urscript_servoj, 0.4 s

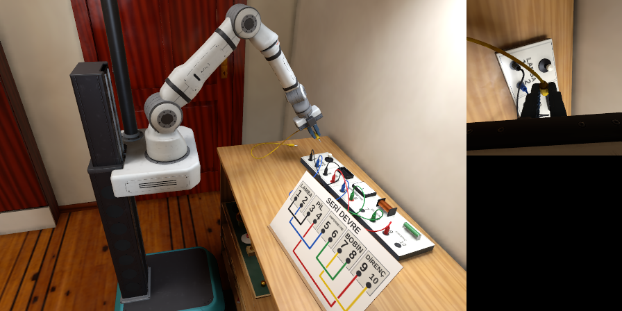R joints -11 41 104 -59 7 -24, 698 101 168, 52 -1 -85, 85 3 52, 12. Torso joints 574. Base. Camera 86 -1037 817, 18 83 -53, 98 -20 2
servoj([-0.1953, 0.7123, 1.8235, -1.0212, 0.1305, -0.4175])
rq_move(227)
set_torso([0.574])
set_base([0.000, 0.000, 0.0000])

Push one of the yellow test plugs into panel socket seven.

servoj([-0.0745, 0.7201, 1.8218, -1.0833, 0.0431, -0.0779])
rq_move(254)
